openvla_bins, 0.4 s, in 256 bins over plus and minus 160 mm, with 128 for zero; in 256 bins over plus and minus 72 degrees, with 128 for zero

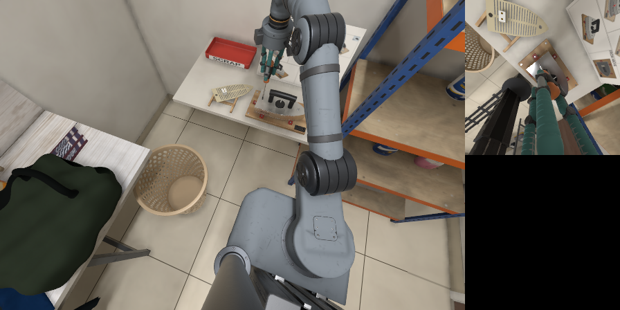R 144 -337 790, 0 40 92, 30 -88 38, 38. Base. Camera 810, 0 -40 -92

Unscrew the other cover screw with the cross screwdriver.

128 126 120 128 105 77 48 128 128 128
